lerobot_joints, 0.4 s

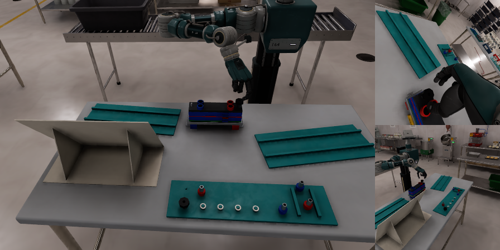R joints 82 85 -75 137 83 -60 18, 397 -198 174, 0 -1 -100, 81 59 -1, 47, tips 15 16 124, 24 78 126, 6 78 125, -10 40 66, -22 39 59. Torso joints 701. Base. Camera 1254 -326 751, -75 -8 -66, -7 100 -4
{"j1.pos": 81.7, "j2.pos": 85.4, "j3.pos": -74.7, "j4.pos": 137.2, "j5.pos": 82.9, "j6.pos": -60.4, "j7.pos": 18.2, "grip.pos": 49, "thumb_x.pos": 15.0, "thumb_y.pos": 15.8, "thumb_z.pos": 124.5, "index_x.pos": 23.5, "index_y.pos": 77.8, "index_z.pos": 125.7, "middle_x.pos": 5.9, "middle_y.pos": 78.3, "middle_z.pos": 125.5, "ring_x.pos": -10.1, "ring_y.pos": 40.1, "ring_z.pos": 66.0, "little_x.pos": -21.7, "little_y.pos": 39.5, "little_z.pos": 59.2, "t1.pos": 700.7, "forward.pos": 0.0, "left.pos": 0.0, "turn_left.pos": 0.0}

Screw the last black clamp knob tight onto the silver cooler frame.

{"j1.pos": 81.6, "j2.pos": 85.4, "j3.pos": -74.8, "j4.pos": 136.9, "j5.pos": 83.0, "j6.pos": -60.3, "j7.pos": 17.9, "grip.pos": 49, "thumb_x.pos": 15.5, "thumb_y.pos": 15.1, "thumb_z.pos": 124.7, "index_x.pos": 23.3, "index_y.pos": 77.8, "index_z.pos": 125.7, "middle_x.pos": 5.9, "middle_y.pos": 78.2, "middle_z.pos": 125.5, "ring_x.pos": -10.2, "ring_y.pos": 40.1, "ring_z.pos": 66.1, "little_x.pos": -21.5, "little_y.pos": 39.5, "little_z.pos": 58.9, "t1.pos": 700.7, "forward.pos": 11.8, "left.pos": -4.3, "turn_left.pos": -1.5}
